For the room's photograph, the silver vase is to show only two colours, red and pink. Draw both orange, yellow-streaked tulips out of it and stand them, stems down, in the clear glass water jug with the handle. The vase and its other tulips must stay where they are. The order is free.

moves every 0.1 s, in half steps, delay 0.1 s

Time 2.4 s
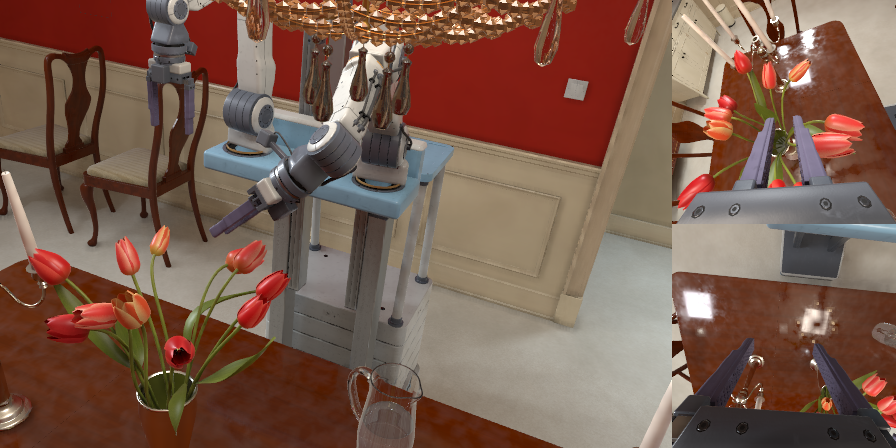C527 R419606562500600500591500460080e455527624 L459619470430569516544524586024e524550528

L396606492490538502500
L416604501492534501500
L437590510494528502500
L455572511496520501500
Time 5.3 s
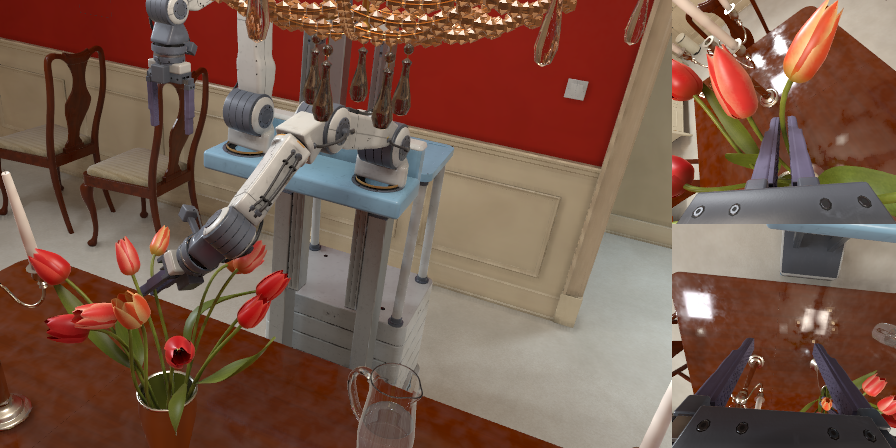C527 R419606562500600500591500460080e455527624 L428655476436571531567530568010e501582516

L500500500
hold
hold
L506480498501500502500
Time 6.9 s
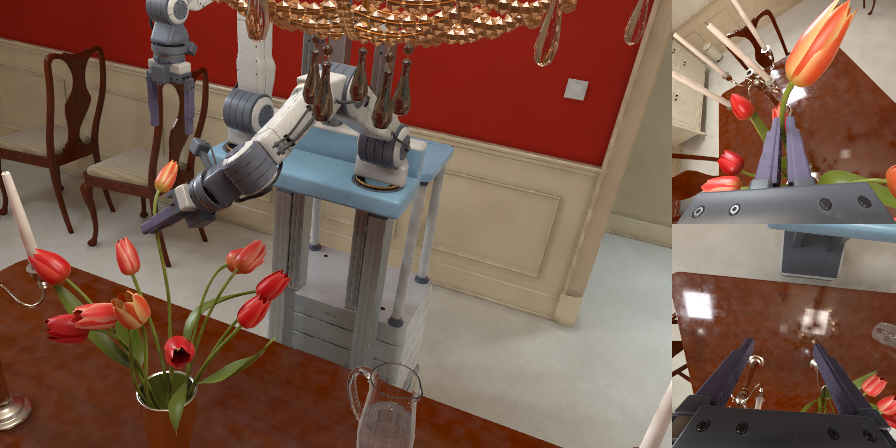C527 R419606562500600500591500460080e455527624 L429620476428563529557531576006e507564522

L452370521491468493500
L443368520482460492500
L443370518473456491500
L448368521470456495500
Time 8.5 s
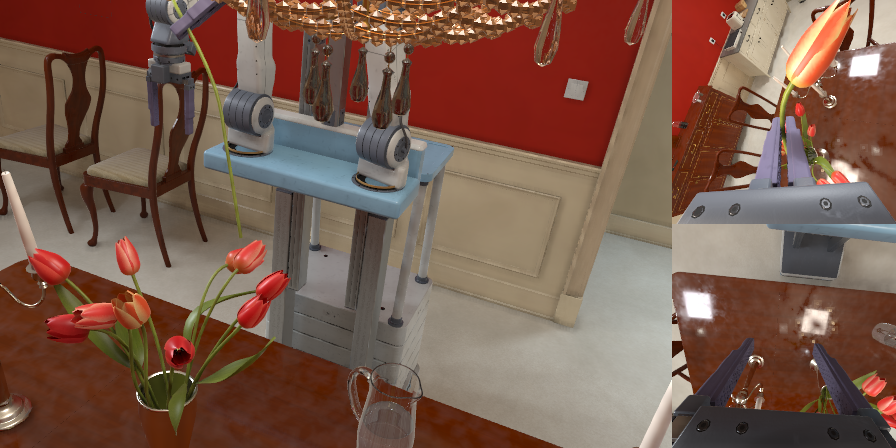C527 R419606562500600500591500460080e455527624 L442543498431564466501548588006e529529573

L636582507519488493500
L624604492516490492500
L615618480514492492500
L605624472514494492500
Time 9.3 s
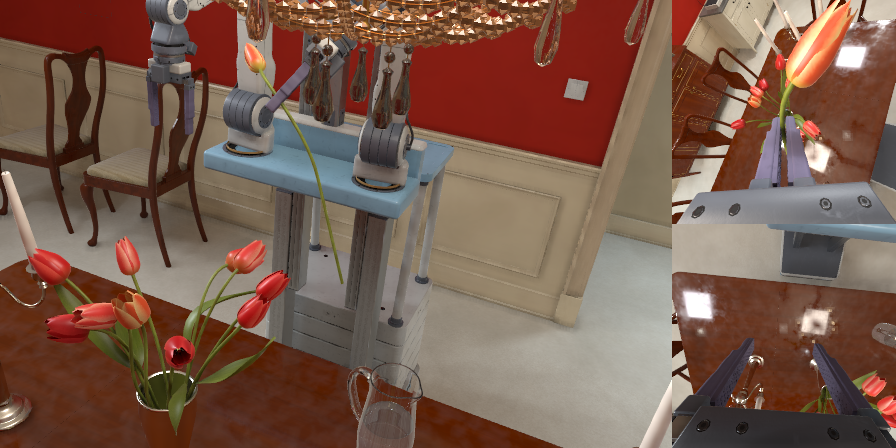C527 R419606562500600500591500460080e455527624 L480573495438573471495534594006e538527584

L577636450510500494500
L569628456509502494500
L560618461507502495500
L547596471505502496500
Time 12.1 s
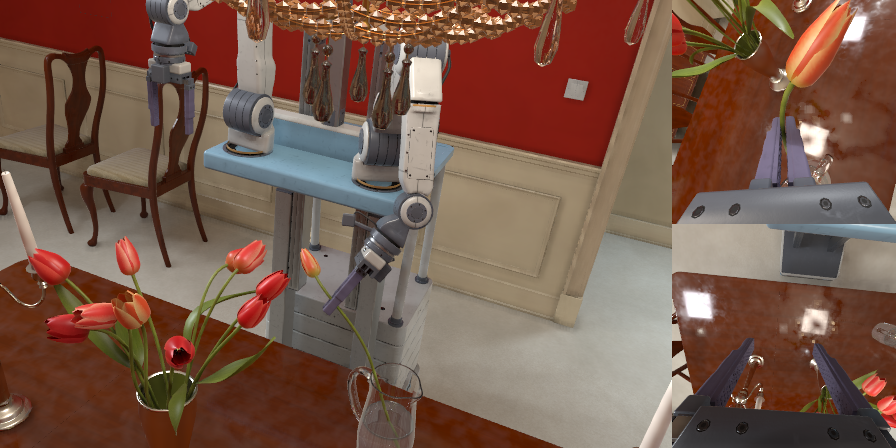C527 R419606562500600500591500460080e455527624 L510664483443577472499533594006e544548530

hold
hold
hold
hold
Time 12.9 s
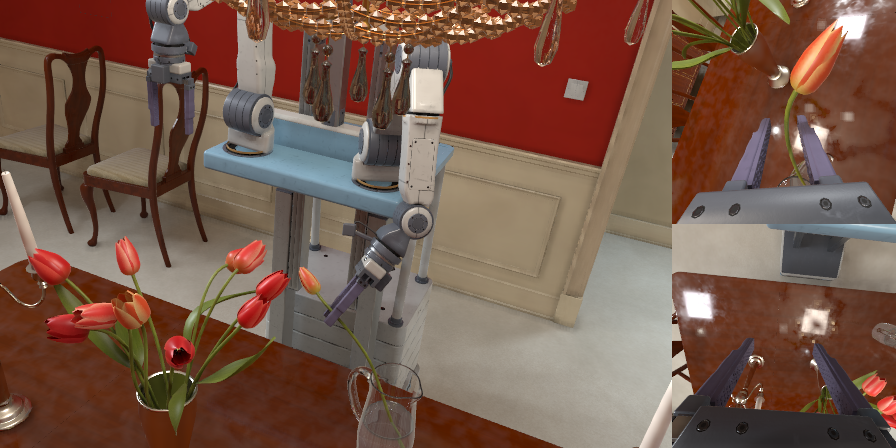C527 R419606562500600500591500460080e455527624 L511668483443577472499534594045e545550527

hold
hold
hold
hold
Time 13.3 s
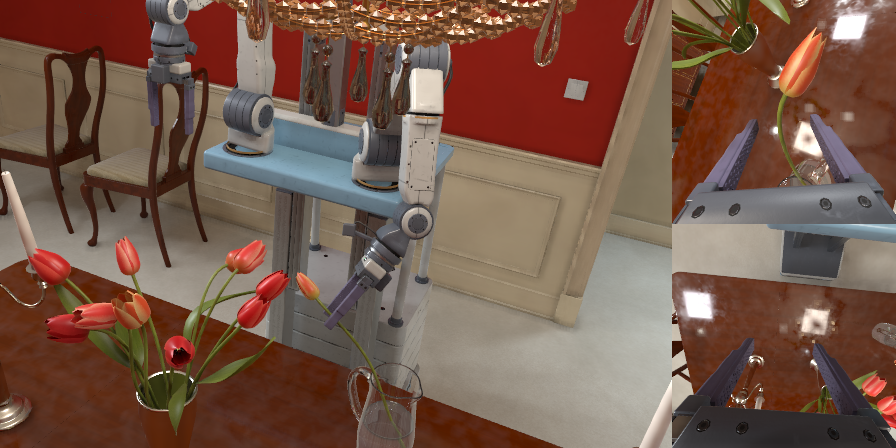C527 R419606562500600500591500460080e455527624 L511668483443577472499534594070e545550527

L510486505
L521472509
L534454517
L546440523
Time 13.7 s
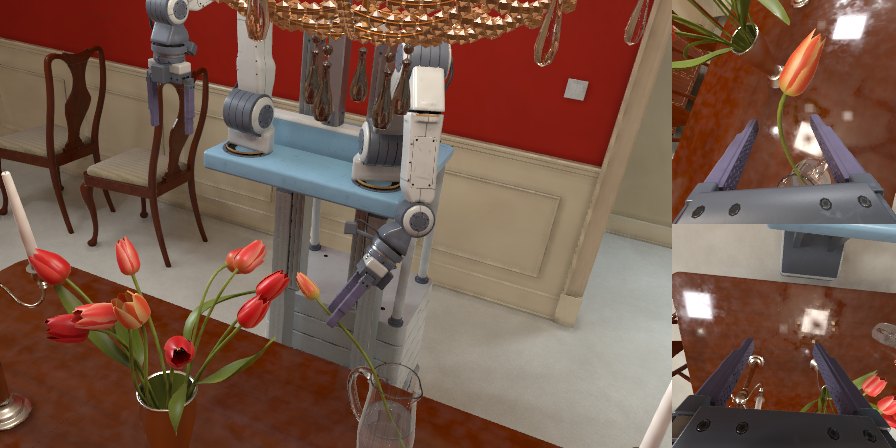C527 R419606562500600500591500460080e455527624 L512666483443577472499534594070e545549529

L557424531503494503500
L560412532507488506500
L537400507511478511500
L504392473512470515497
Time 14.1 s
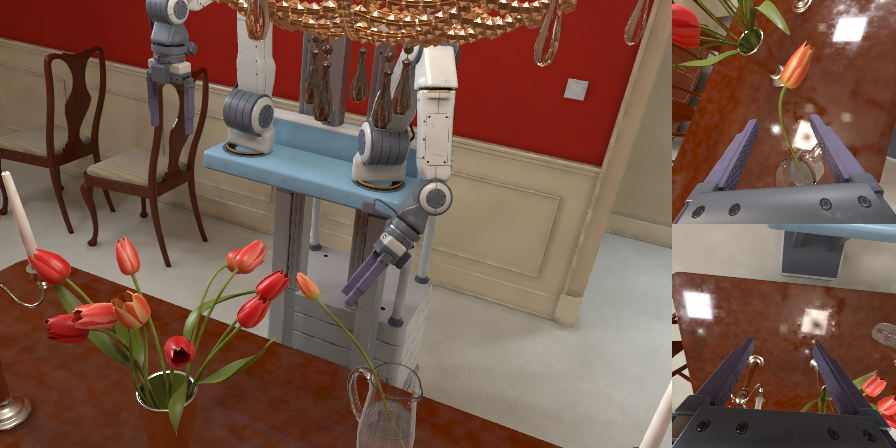C527 R419606562500600500591500460080e455527624 L521655487443577471496533594070e549541539

L466392436511468517500
L438394413507468519500
L417402399505472517497
L404408394503472518500
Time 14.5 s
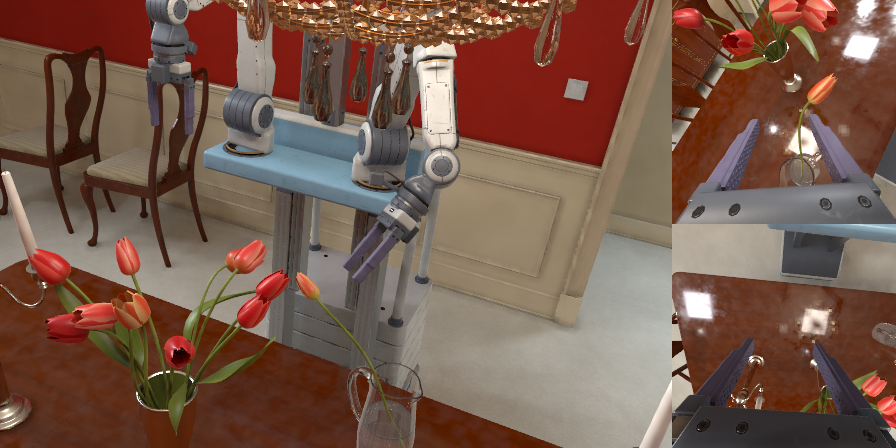C527 R419606562500600500591500460080e455527624 L518638480442574466478526594067e546536548

L394418394502474516497
L385428395502474516500
L374444399502476516497
L367462404503476518500
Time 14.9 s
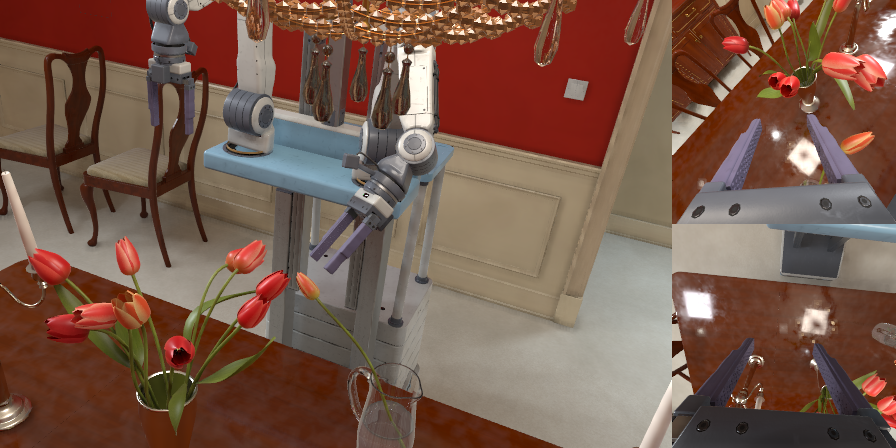C527 R419606562500600500592500460080e455527624 L503625463441570459463522590061e539536547

L359486416505478517497
L353510427507480517500
L351538443508484514497
L352560457509486512500
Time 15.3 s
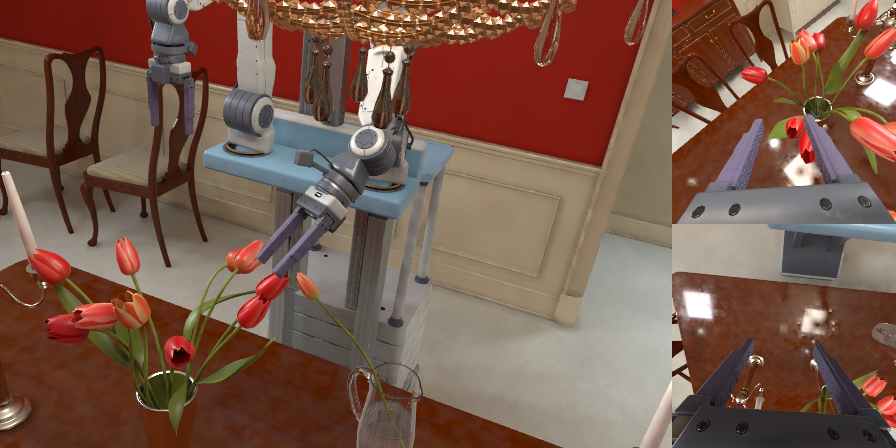C527 R419606562500600500591500460080e455527624 L481621449440565454451516586055e530541540

L360578471513486510497
L370588482512488508500
L388590488511490506497
L406586492511492506500
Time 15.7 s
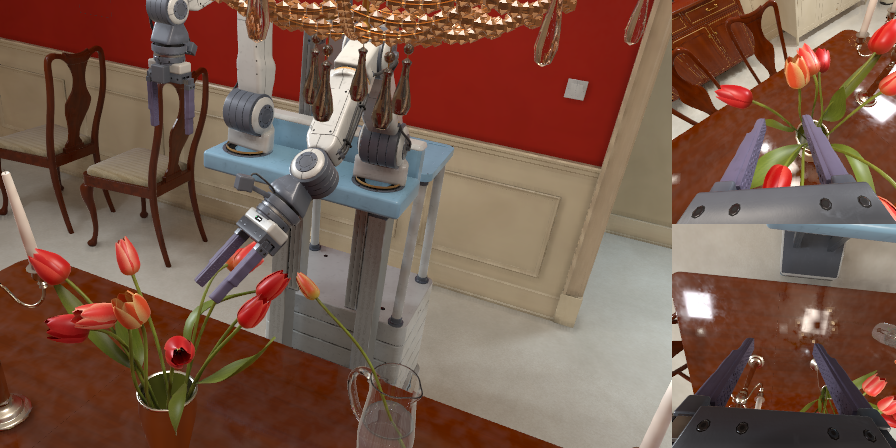C527 R419606562500600500591500460080e455527624 L459631443440565453444507583049e518550530

L429572494509494505497
L448556495506494504500
L470536495503496503497
L484518498
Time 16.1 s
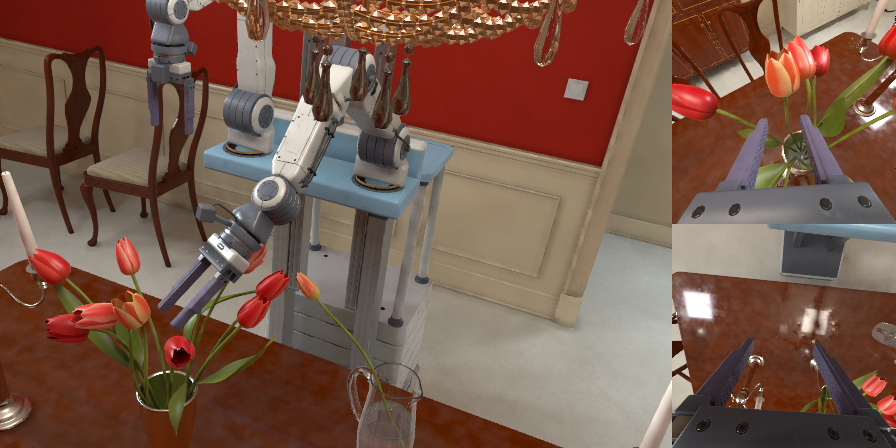C527 R419606562500600500591500460080e455527624 L446643441440565454441501581043e510560525

L496508500500500500497
L498502501500500500500
L500500500500500500497
hold
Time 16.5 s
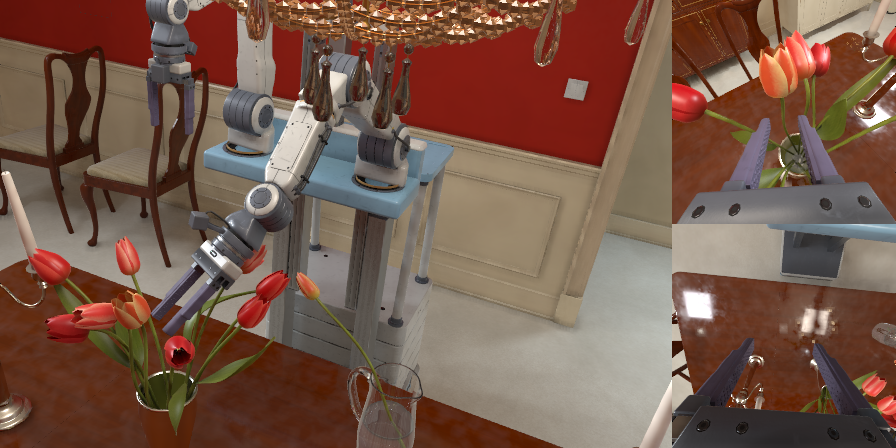C527 R419606562500600500591500460080e455527624 L444646441440565454440501580037e509561524

L500500500500500500497
hold
L500500500500500500497
hold
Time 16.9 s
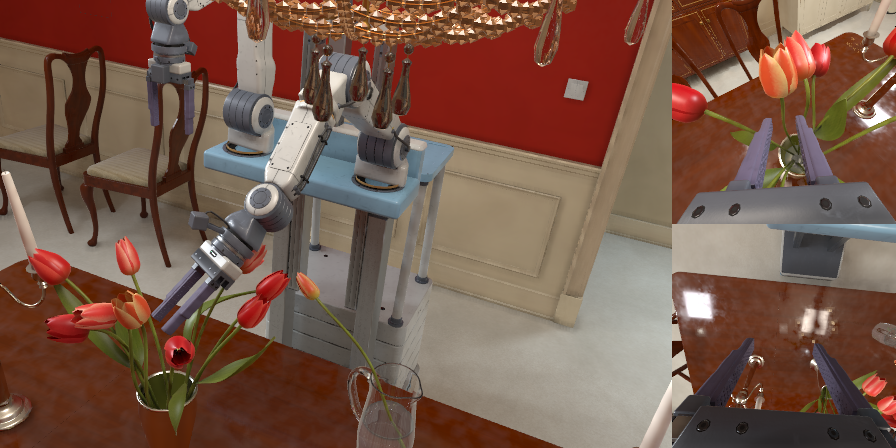C527 R419606562500600500591500460080e455527624 L444646441440565454440500580031e509562524

L497504497500500500497
L489516487
L477528479
L465540471
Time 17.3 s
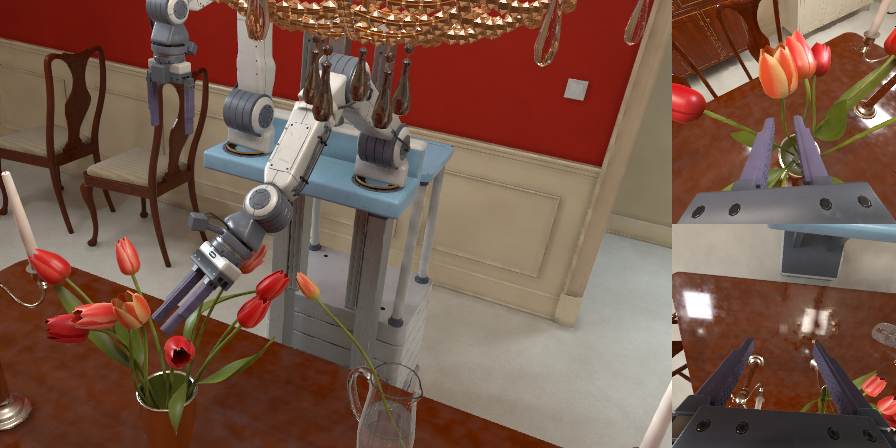C527 R419606562500600500591500460080e455527624 L443646440440565454440501580025e508562523

L460544469499500498500
L460542470
L469534476
hold
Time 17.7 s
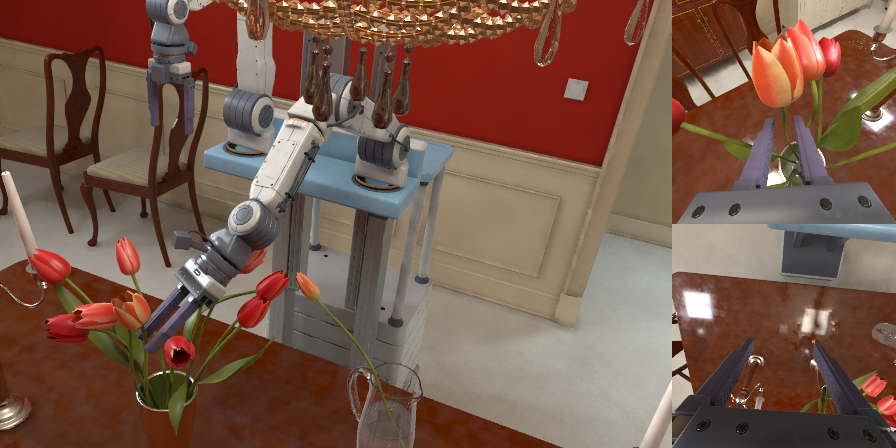C527 R419606562500600500591500460080e455527624 L437653436440566454440501580025e504571519

hold
L497502497
L497502499500500500497
L500500500500500500496
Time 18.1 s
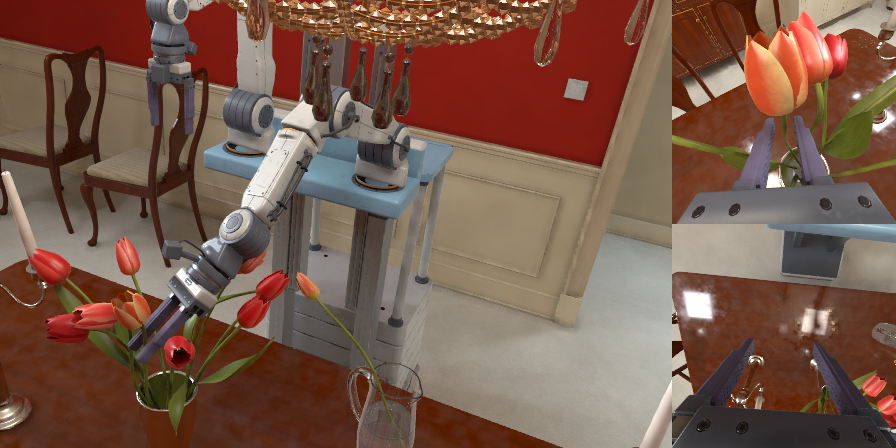C527 R419606562500600500591500460080e455527624 L435655434440566454440501580025e503575518

L500500500
L500498500500500500497
L500500500
L500500500500500500497
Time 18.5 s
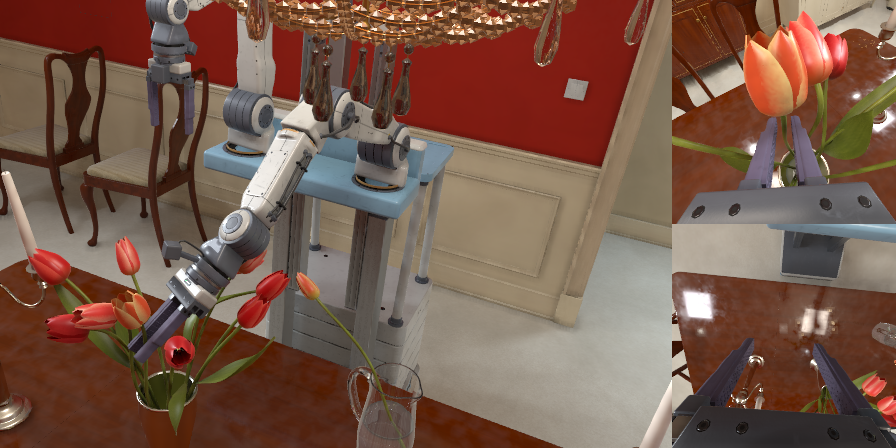C527 R419606562500600500591500460080e455527624 L435656434440566454440501580018e503575518

hold
L500500500500500500497
hold
L500500500500500500497
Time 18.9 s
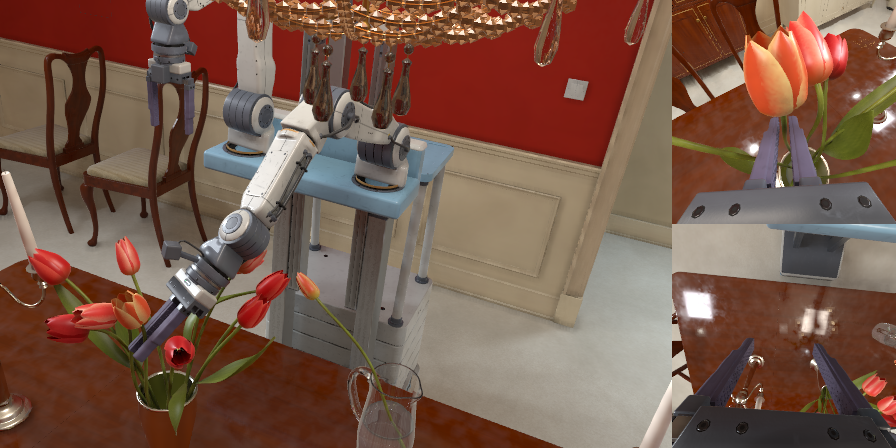C527 R419606562500600500591500460080e455527624 L435656434440566454440501580012e503575518

hold
L500500500500500500497
hold
hold
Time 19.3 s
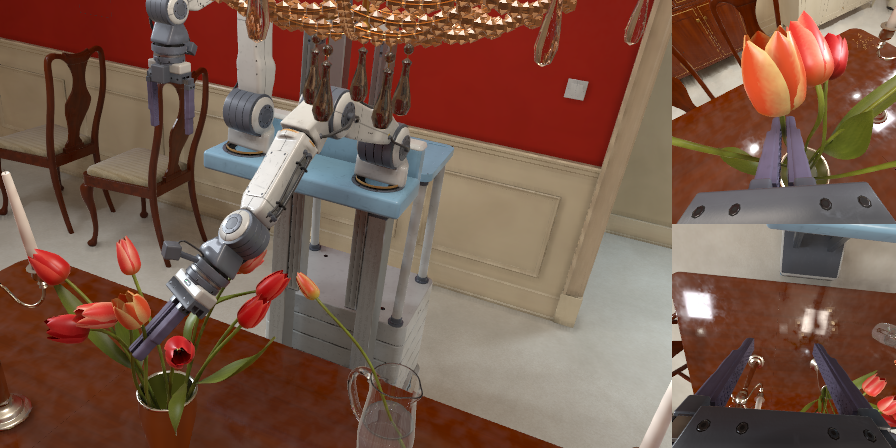C527 R419606562500600500591500460080e455527624 L435656434440566454440501580006e503575518

hold
hold
L503480497499498503509
L503458492497498503500
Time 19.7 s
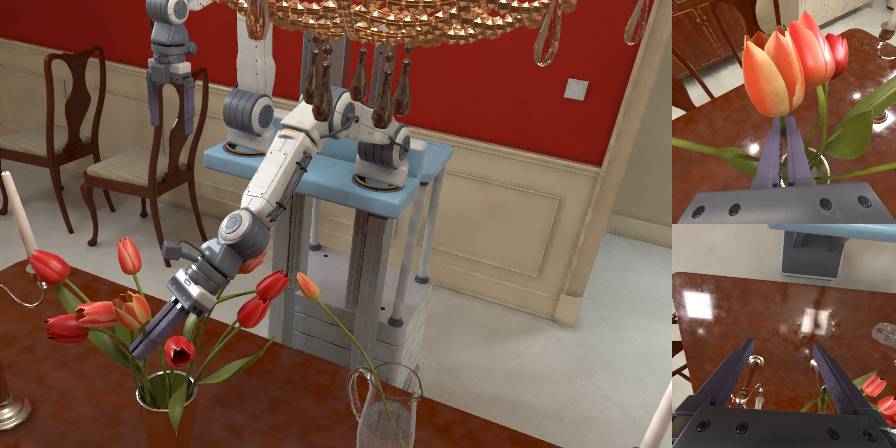C527 R419606562500600500591500460080e455527624 L435656434440566454440501580005e503575518

L508432488496496506500
L507418486496496506500
L510410487496496506500
L510406487496498506500
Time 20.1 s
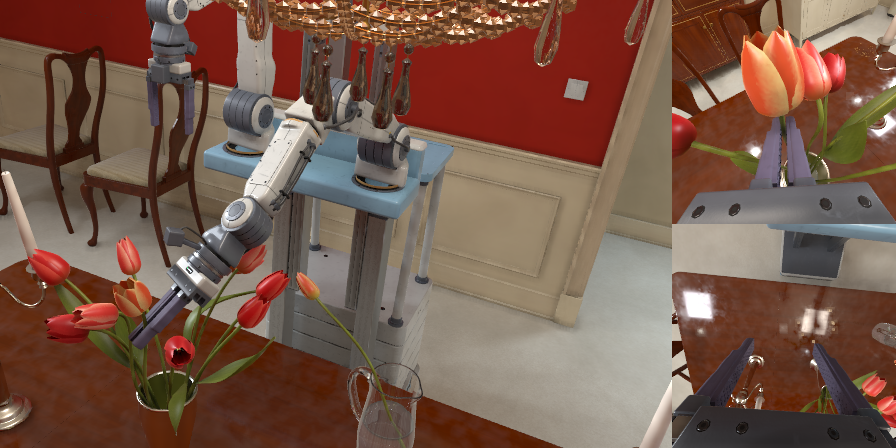C527 R419606562500600500591500460080e455527624 L436647432439563452439501579006e504571519

L509404490494498507500
L509404494493498505500
L507404497493498505500
L509402501493498505500
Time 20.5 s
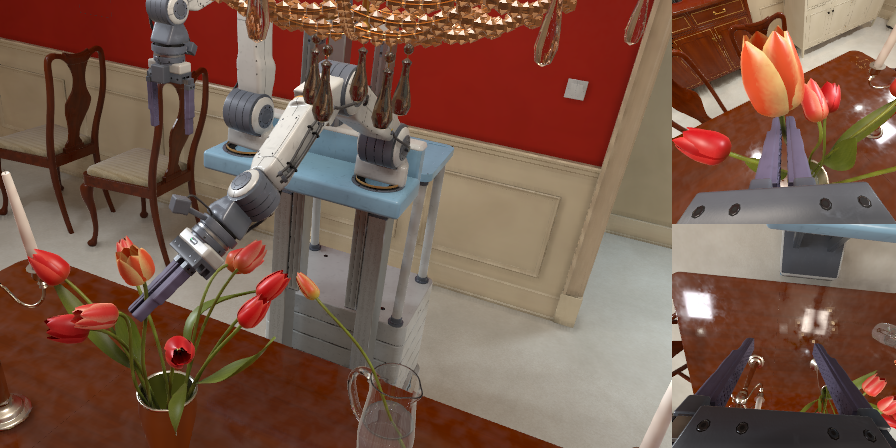C527 R419606562500600500591500460080e455527624 L437632430438560449437501578006e507564523

L509394507493498503500
L510382515491498504500
L511366532487500501500
L511356549487502499500
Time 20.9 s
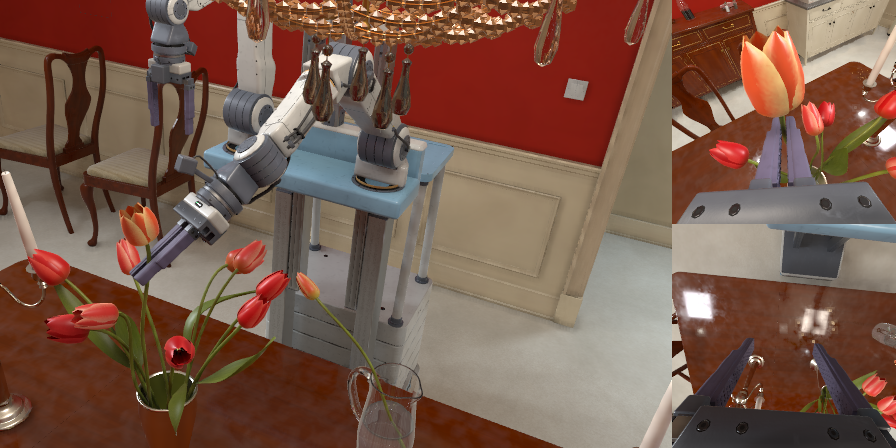C527 R419606562500600500591500460080e455527624 L439616431438556446436504577006e510556528

L510354569483504496500
L509358587484504493500
L504368604482508492500
L499378617484512491500
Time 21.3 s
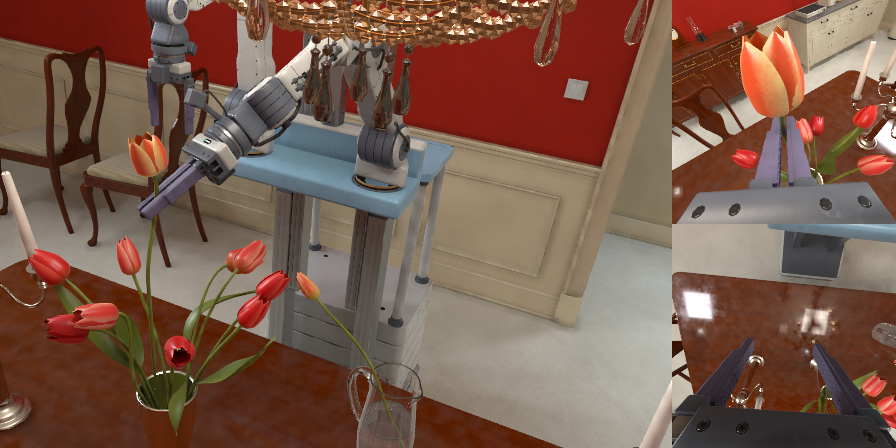C527 R419606562500600500591500460080e455527624 L440593441438553442438511577006e514544540

L490392627484516493500
L483402636489520494500
L479418648493524494500
L480434656497530493500
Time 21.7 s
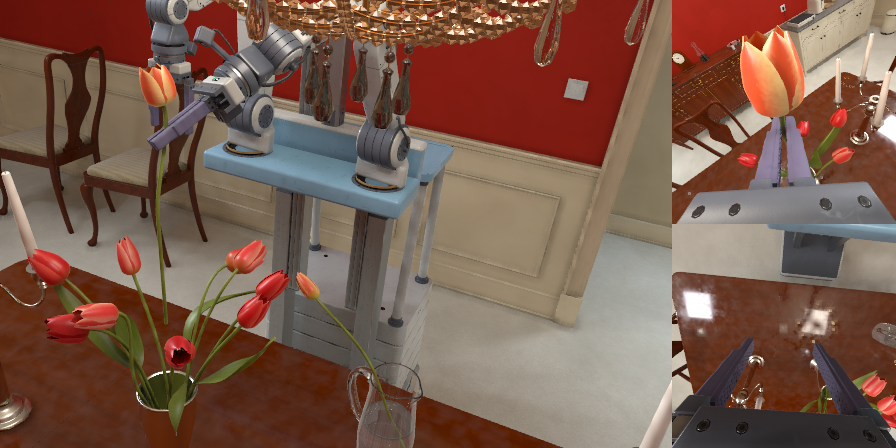C527 R419606562500600500591500460080e455527624 L439575460435550442444520580006e521534557

L492460664505534491500
L509484669511536489500
L537512664516536487500
L567532652519536484500
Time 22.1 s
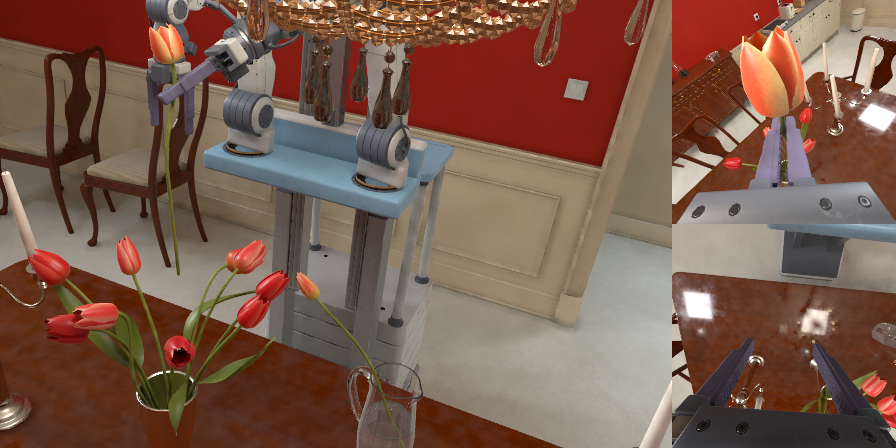C527 R419606562500600500591500460080e455527624 L437566485429553454459522589006e528529572

L596550628519534484500
L620558603519530482500
L639564574514524481500
L649564551510520481500
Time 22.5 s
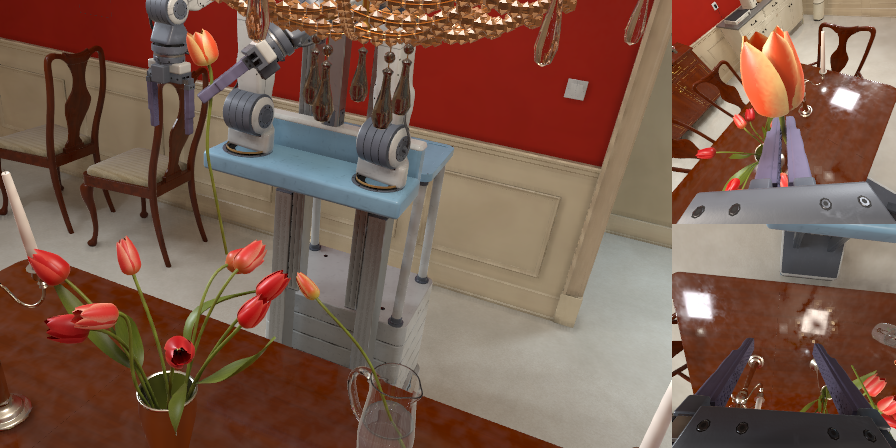C527 R419606562500600500591500460080e455527624 L450573507427563473477516596006e539527584

L657562526503516481500
L660560508498512484500
L661558488493508488500
L659558474489504489500
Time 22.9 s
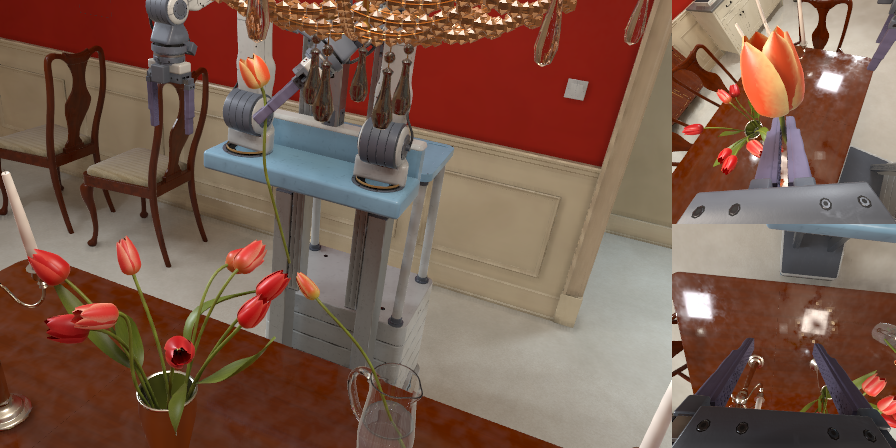C527 R419606562500600500591500460080e455527624 L474582513431570481488515598006e542528594

L656558460484502491500
L653560451480498493500
L643568443477496496500
L631576440474494500500
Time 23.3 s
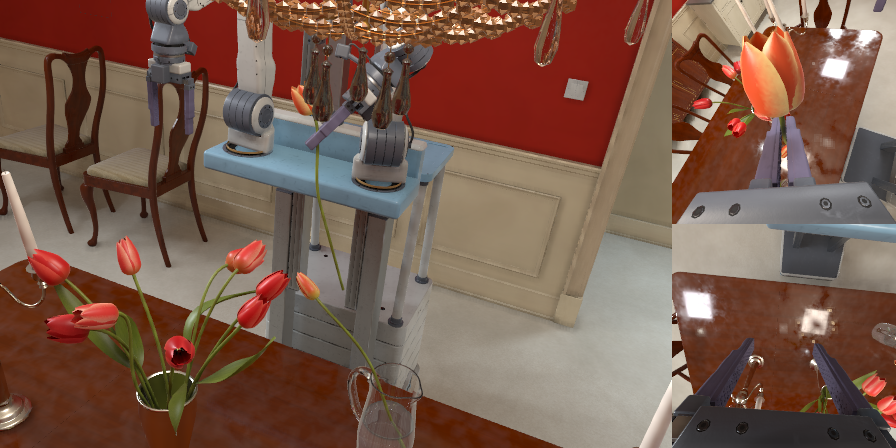C527 R419606562500600500591500460080e455527624 L498591509434572477491522597006e538528594

L610580441475494501500
L590580450477494501500
L564570462483494500500
L545556473487496501500
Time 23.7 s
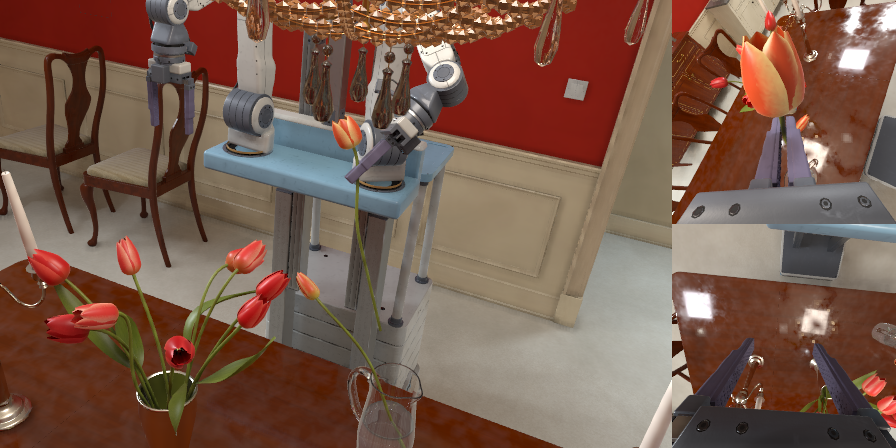C527 R419606562500600500591500460080e455527624 L517603500434568467489535593006e538527584

L526536485
hold
hold
hold
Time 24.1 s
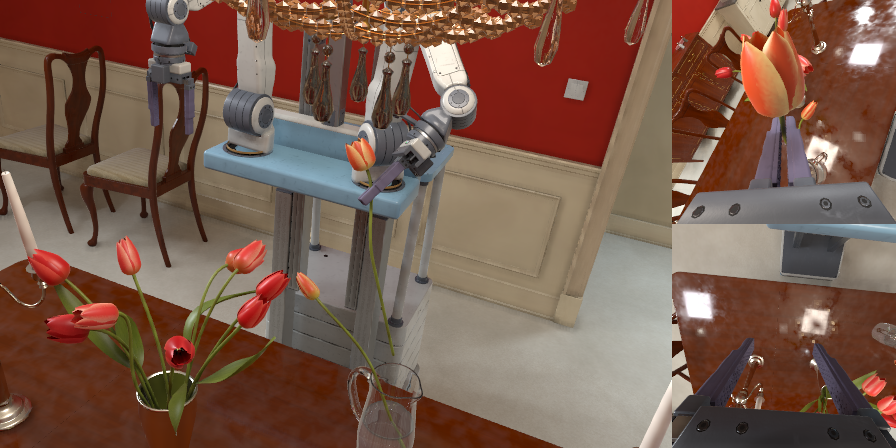C527 R419606562500600500591500460080e455527624 L522611497435565462487540591006e541528577

hold
L505518496
L510536492497498499500
L516564487496498500500
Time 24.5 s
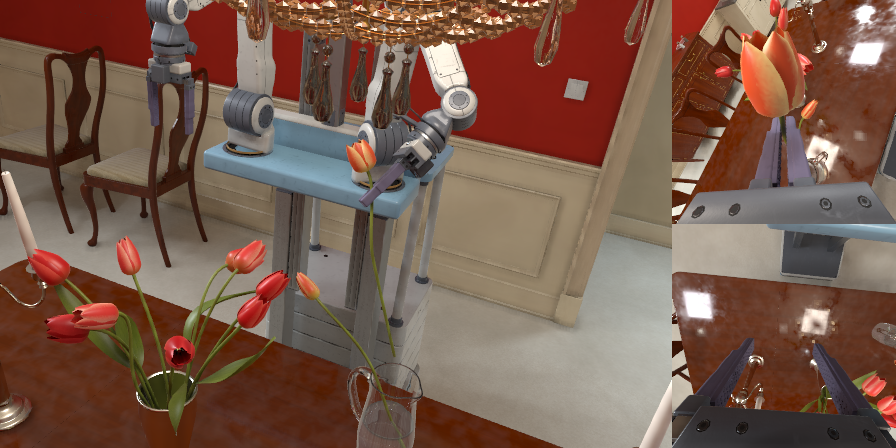C527 R419606562500600500591500460080e455527624 L523611497435565462487540591006e541528577

L520588486
L520606492496498500500
L520616496495496498500
L518622502495496498500
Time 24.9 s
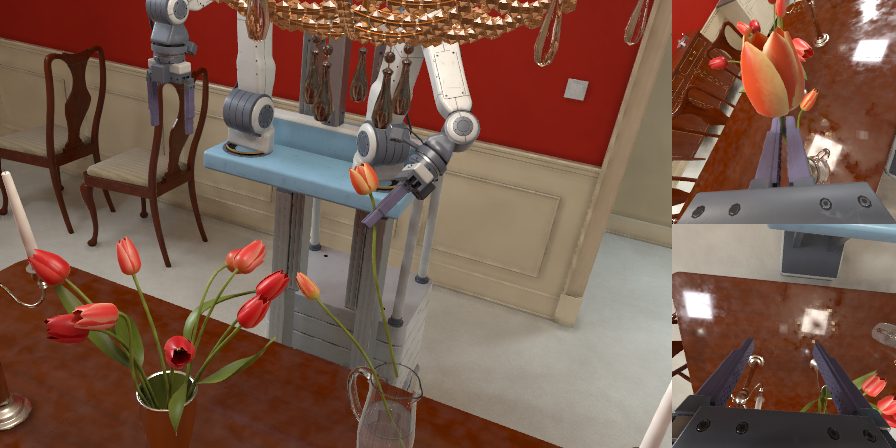C527 R419606562500600500591500460080e455527624 L525623495435564460486542590006e546530567

L519624503495496498500
L519624503495498498500
L520622501
L521618498
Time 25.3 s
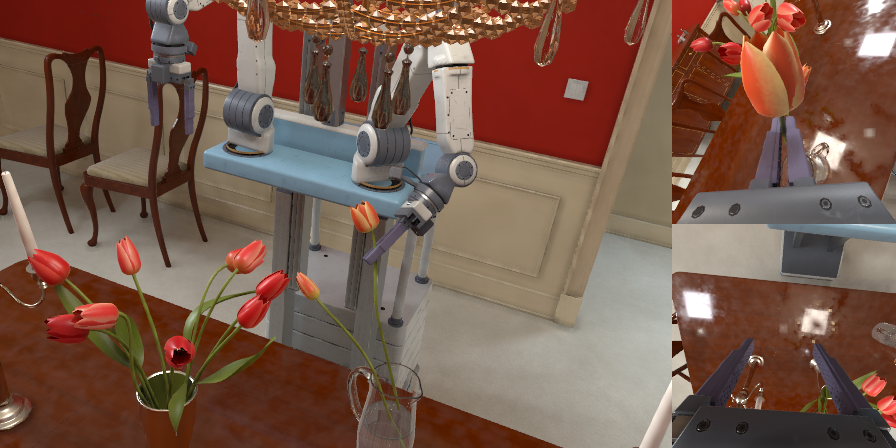C527 R419606562500600500591500460080e455527624 L528643495436564457485545588006e555536551

L519612495
L517594495
L514574497
L512556497
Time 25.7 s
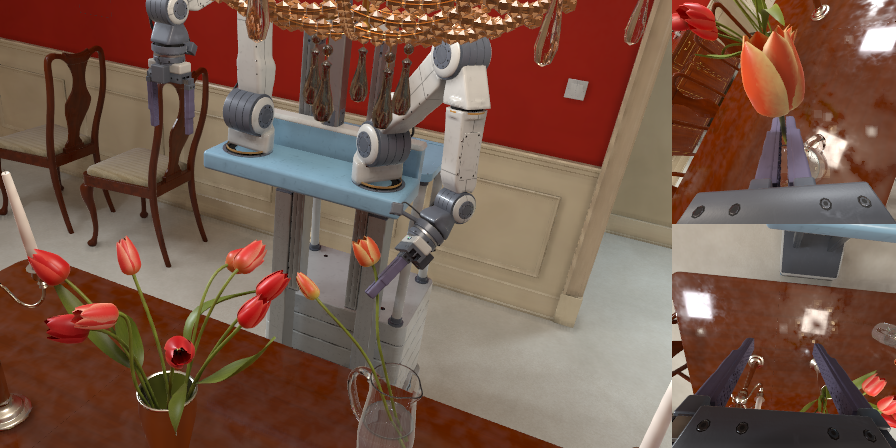C527 R419606562500600500591500460080e455528624 L531661494436563456485546588006e565549535

L507544497
L506528498
L502516499
hold
